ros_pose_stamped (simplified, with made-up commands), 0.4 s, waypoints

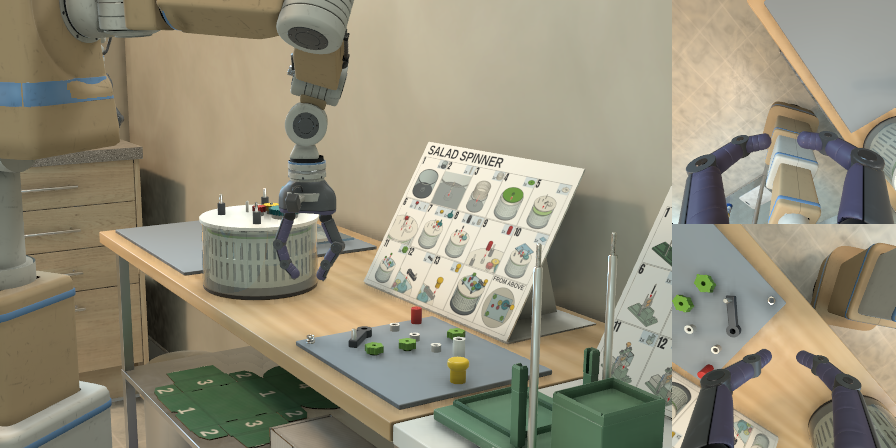R 188 -482 107, 0 0 -100, -14 99 0, 28, tips 0 -23 146, 0 22 147. L 480 176 252, -2 1 -100, 32 -95 -2, 26, tips 0 22 130, 0 -21 130. Base. Camera -1157 -1172 500, 88 42 -21, 43 -90 -1
right_pose: {position: {x: 0.1881, y: -0.4816, z: 0.1075}, orientation: {x: -0.071, y: 0.998, z: 0.002, w: 0.000}}
right_gripper: {position: 0.0281}
right_thumb: {thumb_x: 0.0000, thumb_y: -0.0225, thumb_z: 0.1459}
right_index: {index_x: 0.0000, index_y: 0.0222, index_z: 0.1470}
left_pose: {position: {x: 0.4804, y: 0.1760, z: 0.2519}, orientation: {x: -0.987, y: -0.162, z: 0.007, w: 0.008}}
left_gripper: {position: 0.0262}
left_thumb: {thumb_x: 0.0000, thumb_y: 0.0219, thumb_z: 0.1302}
left_index: {index_x: 0.0000, index_y: -0.0208, index_z: 0.1300}
base: {forward: 0.0000, left: 0.0000, turn_left: 0.000}

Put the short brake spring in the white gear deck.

right_pose: {position: {x: 0.1307, y: -0.5122, z: 0.0731}, orientation: {x: 0.016, y: 1.000, z: 0.000, w: 0.000}}
right_gripper: {position: 0.0282}
right_thumb: {thumb_x: 0.0000, thumb_y: -0.0229, thumb_z: 0.1459}
right_index: {index_x: 0.0000, index_y: 0.0230, index_z: 0.1470}
left_pose: {position: {x: 0.4806, y: 0.1763, z: 0.2515}, orientation: {x: -0.987, y: -0.162, z: 0.006, w: 0.008}}
left_gripper: {position: 0.0270}
left_thumb: {thumb_x: 0.0000, thumb_y: 0.0225, thumb_z: 0.1296}
left_index: {index_x: 0.0000, index_y: -0.0211, index_z: 0.1302}
